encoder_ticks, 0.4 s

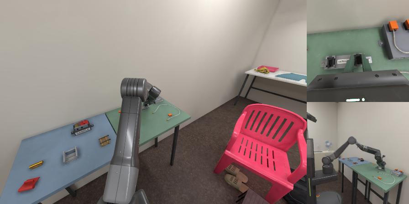R joints 36 56 48 34 49 -57, 706 -417 45, 64 6 -77, 9 -100 0, 21. Torso joints 346. Base. Camera -90 -46 591, 74 -42 -52, -49 -87 0
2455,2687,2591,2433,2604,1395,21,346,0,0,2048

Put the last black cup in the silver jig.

2456,2694,2595,2437,2596,1388,15,346,0,0,2048
